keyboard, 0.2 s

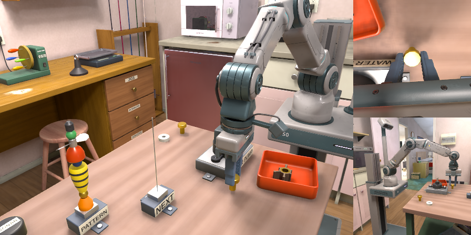R 118 389 529, -1 100 -1, -52 -1 -85, 28. Base. Camera 1395, -1 41 91, 100 3 0

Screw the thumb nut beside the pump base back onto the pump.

> a4 r21 w11 q7 x28
